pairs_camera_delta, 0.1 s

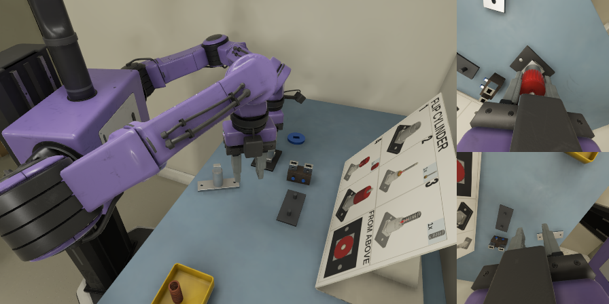R 42 43 603, 3 78 63, -99 12 -11, 38. L 118 -29 844, 3 78 62, -14 -61 78, 43. Base. Camera 574, -3 -78 -62

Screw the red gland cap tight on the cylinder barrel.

R: position x=+0 y=+0 z=+0 | L: position x=+0 y=+0 z=+0 rotation rx=+0.8 ry=+23.6 rz=+18.9 grip=-10 | base forward=+0 left=+0 turn_left=+0.0
